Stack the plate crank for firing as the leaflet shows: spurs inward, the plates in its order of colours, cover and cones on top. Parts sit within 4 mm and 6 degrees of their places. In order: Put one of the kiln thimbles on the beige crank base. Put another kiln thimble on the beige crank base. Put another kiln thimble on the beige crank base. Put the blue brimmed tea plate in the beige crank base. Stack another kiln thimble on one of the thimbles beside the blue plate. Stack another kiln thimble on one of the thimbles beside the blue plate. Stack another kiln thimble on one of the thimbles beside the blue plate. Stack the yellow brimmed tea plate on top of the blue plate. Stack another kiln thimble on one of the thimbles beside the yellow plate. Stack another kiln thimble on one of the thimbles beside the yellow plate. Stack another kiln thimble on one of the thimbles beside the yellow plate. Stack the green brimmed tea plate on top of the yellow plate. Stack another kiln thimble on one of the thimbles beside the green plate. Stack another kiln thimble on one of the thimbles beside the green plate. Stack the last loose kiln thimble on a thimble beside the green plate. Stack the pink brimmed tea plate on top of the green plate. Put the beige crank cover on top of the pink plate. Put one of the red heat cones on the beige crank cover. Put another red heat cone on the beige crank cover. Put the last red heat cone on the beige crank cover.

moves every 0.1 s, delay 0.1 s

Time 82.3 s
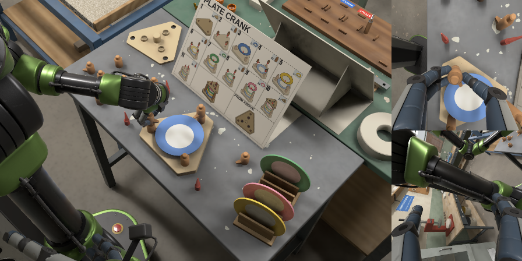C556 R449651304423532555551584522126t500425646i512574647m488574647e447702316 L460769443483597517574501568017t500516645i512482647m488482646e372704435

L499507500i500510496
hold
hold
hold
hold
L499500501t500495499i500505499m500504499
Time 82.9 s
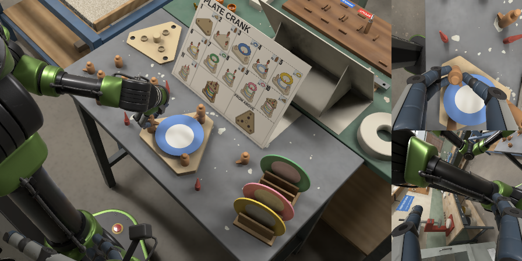C556 R449651304423532555551584522126t500425646i512574647m488574647e447702316 L460771442483597517574501567017t500517645i512482646m488482646e373704435

L499501501t500499500i500500501m500501500
Lt500501500i500498500m500498500
L499500500t500503500i500498500m500497500
L499495500t500504499i500497499m500496499
L499488500t500509500i500492500m500492500
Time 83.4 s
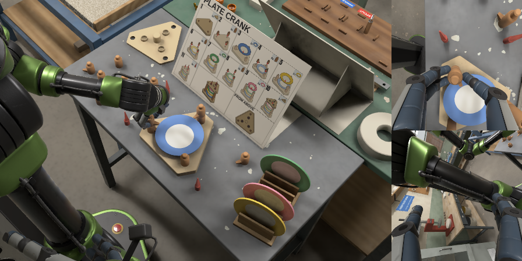C556 R449651304423532555551584522126t500425646i512574647m488574647e447702316 L460772443483597517574501567021t500519645i512480647m488480646e373704435

L499477500t500508500m500494500
L498469501i500495500
L495466502501498500500
L491469505501497501500
L483479511502495503500
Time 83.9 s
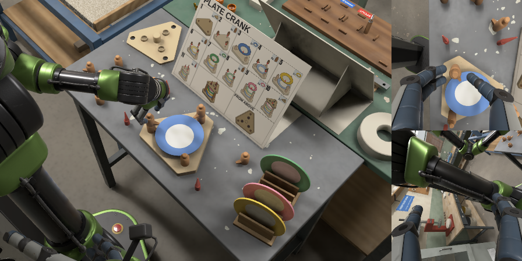C556 R449651304423532555550584522126t500425646i512574647m488574647e447702316 L460763443483597517574501567037t500528645i512473647m488473646e372704435

L473490518503493504500
L463503526505491506500
L454513531506489507500
L449520535506487507500
L446523536507487507500
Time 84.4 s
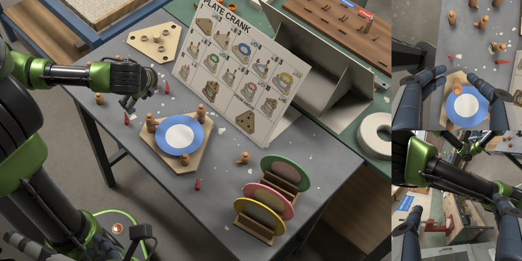C556 R449651304423532555550584522126t500425646i512574647m488574647e447702316 L449760450476595519567502574038t500528645i512473647m488473646e365702435

L446525537507486508500
L446525537507487508500
L447524536506487508500
L450522534506488507500
L459517528505490506500
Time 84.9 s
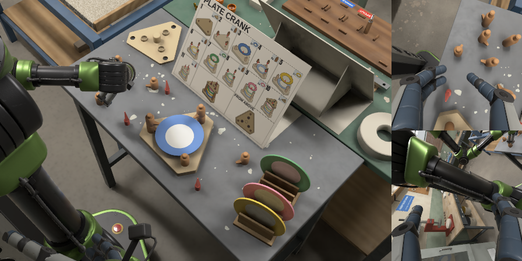C556 R449651304423532555551584522126t500425646i512574647m488574647e447702316 L427769464462590521551502586038t500528645i512473647m488473646e356700430

L470512521504493504500
L482507512503496502500
L491504506
hold
hold
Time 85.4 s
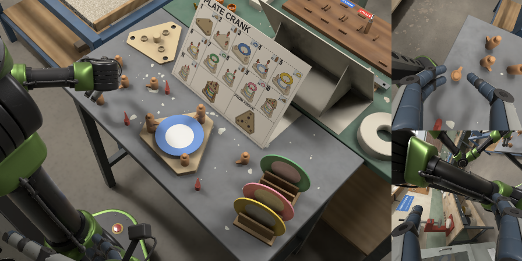C556 R449651304423532555551584522126t500425646i512574647m488574647e447702316 L416774472455587521542500591038t500528645i512473647m488473646e354698424

hold
hold
L500505500
L500512500
L501520500
L500526501
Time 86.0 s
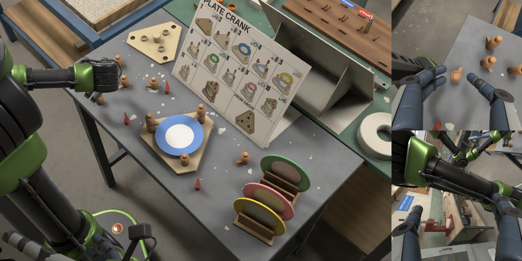C556 R449651304423532555551584522126t500425646i512574647m488574647e447702316 L416776472455587521542500591038t500528645i512473647m488473646e355699424

L500526501
L499522500
L500513500500500500500
hold
L499502500
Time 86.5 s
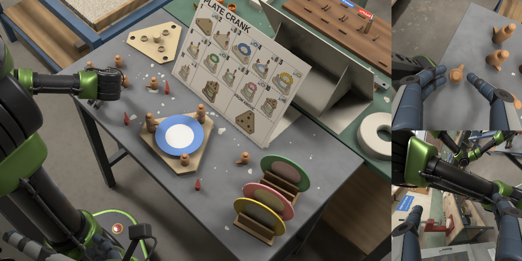C556 R449651304423532555551584521126t500425646i512574647m488574647e447702316 L416785472455587521542500591038t500528645i512473647m488473646e358700425

hold
hold
Lt500495500i500505500m500504500
hold
Lt500495500i500505500m500504500
Lt500495500i500505500m500504500
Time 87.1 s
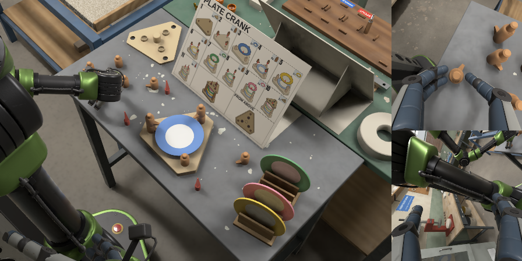C556 R449651304423532555551584522126t500425646i512574647m488574647e447702316 L416785472454586521542500591030t500524645i512477647m488476646e358700425

Lt500495500i500505500m500504500
Lt500495500i500505500m500504500
Lt500495500i500505500m500504500
Lt500501500i500501500m500504500
Lt500497499i500502499m500501500
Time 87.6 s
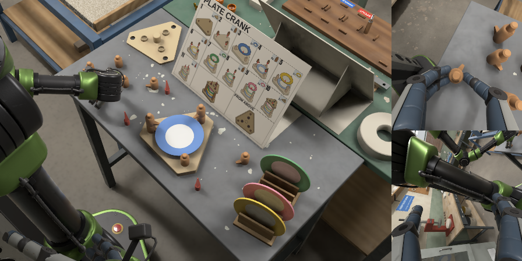C556 R449651304423532555551584522126t500425646i512574647m488574647e447702316 L416785472454586521542500591020t500519646i512481647m488481647e358700425

Lt500493497i500506498m500504499
Lt500488496i500508497m500506498
L499498501t500489496i500508497m500507497
L500493500i500509497m500508497
L501485499
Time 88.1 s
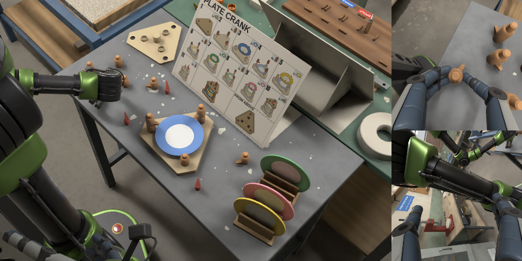C556 R449651304423532555551584522126t500425646i512574647m488574647e447702316 L416785472454586521542500591018t500517645i512482647m488481646e358700425

L505477494500501500500
L512469488500503500500
L522464481500505500500
L531462473500506500500
L538463466500507500500
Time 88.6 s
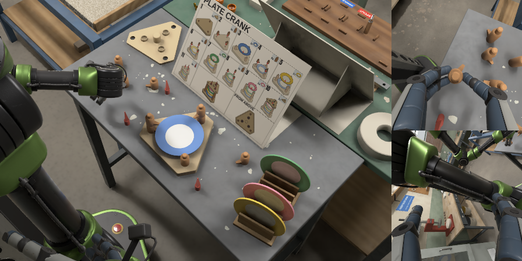C556 R449651304423532555551584522126t500425646i512574647m488574647e447702316 L421774468456587523546500589018t500517645i512482647m488482646e356700427

L543465462499507500500
L545468459499507501500
L547471457499507501500
L548474456499507500500
L549477455499507500500
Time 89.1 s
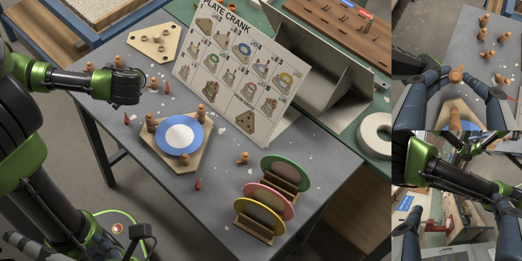C556 R449651304423532555551584522126t500425646i512574647m488574647e447702316 L439761453458586528555500584018t500517645i512482647m488482646e366703435

L550482455499507500500
L550486455500507500500
L551490454500507500500
L551494454499507500500
L551499454499507500500
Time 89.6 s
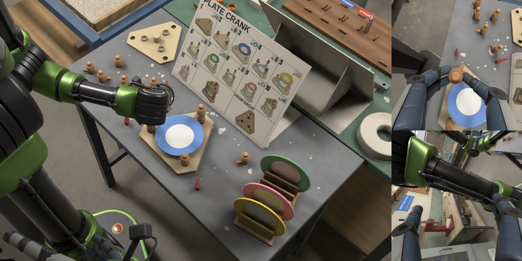C556 R449651304423532555551584522126t500425646i512574647m488574647e447702316 L460755435461586532563500578018t500517645i512482647m488482646e387705433

L550503454499507500500
L548508456499507499500
L545513459499507499500
L537518466499506499500
L528522475499505499500
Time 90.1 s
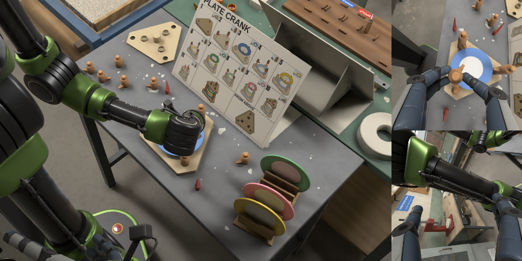C556 R449651304423532555551584522126t500425646i512574647m488574647e447702316 L481758418464586535570500571018t500517645i512482647m488482646e409703423

L517522485499504499500
L509519492
L503513497
hold
hold
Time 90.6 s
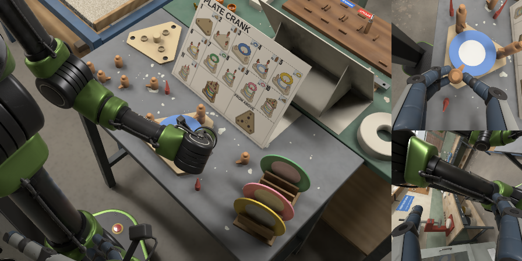C556 R449651304423532555551584522126t500425646i512574647m488574647e447702316 L487766413465587536573500568018t500517645i512482647m488482646e418699418

hold
hold
L499502501500499500500
L500504501499497500500
L501506502499496499500
L501508502499496499500
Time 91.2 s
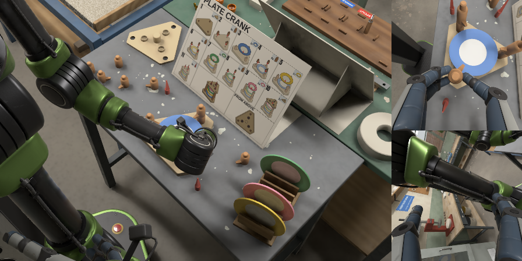C556 R449651304423532555551584522126t500425646i512574647m488574647e447702316 L487767413465587535572501570018t500517645i512482647m488482646e418699418

L500510502
L499510502
L498508501
L498506501
L498504501
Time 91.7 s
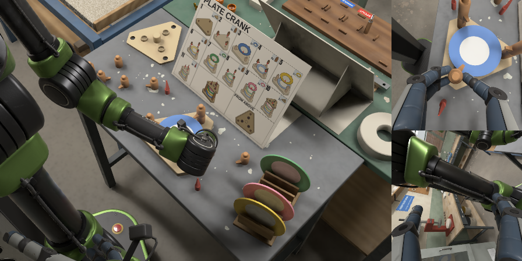C556 R449651304423532555551584522126t500425646i512574647m488574647e447702316 L488771413465587534570501572018t500517645i512482647m488482646e420699418

hold
hold
hold
L499501501t500496499i500505499m500504499
Lt500499500i500500501m500500501
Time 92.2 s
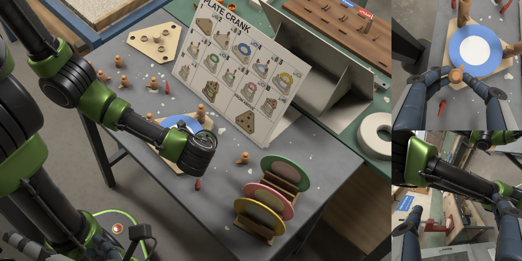C556 R449651304423532555551584522126t500425646i512574647m488574647e447702316 L488772413465587534570501572018t500517645i512482646m488482646e420699418

Lt500501500i500498500m500498500
Lt500503500i500497500m500497500
L498496501t500504499i500496499m500496499
L498489501t500507500i500494500m500494500
L499478500i500496500m500496500
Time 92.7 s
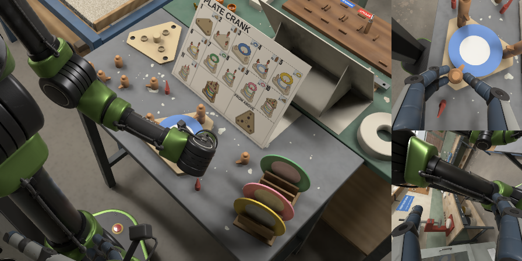C556 R449651304423532555550584522126t500425646i512574647m488574647e447702316 L488771413465587534570501572026t500521645i512478647m488478646e420699418

L499469500499500500500
L501464497498499499500
L505464494497498497500
L513467486495497494500
L521471477494496492500
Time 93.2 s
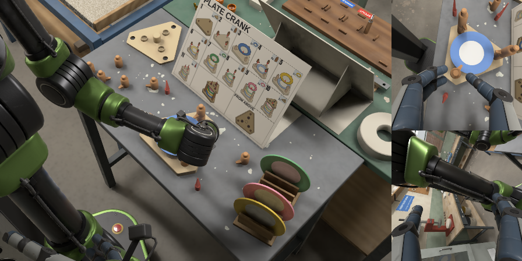C556 R449651304423532555551584522126t500425646i512574647m488574647e447702316 L489759412466589531569501572034t500526645i512475647m488475646e418700419

L530476467492495490500
L537481460490494488500
L540485456489494487500
L542487454488494486500
L542488453488494486500
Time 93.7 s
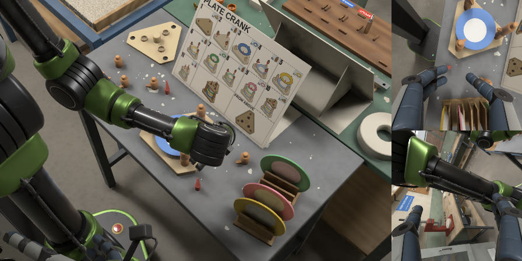C556 R449651304423532555551584522126t500425646i512574647m488574647e447702316 L503751398479596518564499577034t500526645i512475647m488475646e425696414

L543488453488494486500
L543487453488494486500
L543486453488494486500
L541487454488494486500
L539488457489494487500
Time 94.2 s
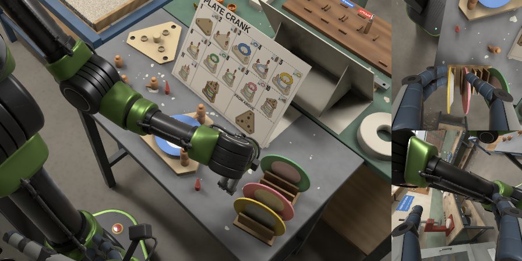C556 R449651304423532555551584522126t500425646i512574647m488574647e447702316 L522747379497600502557500582034t500526645i512475647m488475646e437687406

L531491466491495489500
L523493475493497492500
L513495486496498495500
L505497493498499497500
hold
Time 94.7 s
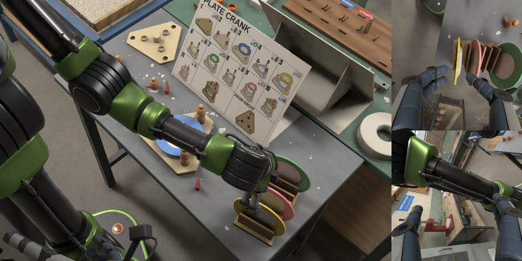C556 R449651304423532555551584522126t500425646i512574647m488574647e447702316 L534744367509599492552502585034t500526645i512475647m488475646e444679400

L499499500
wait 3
L498499501
hold
L497498502
hold
hold
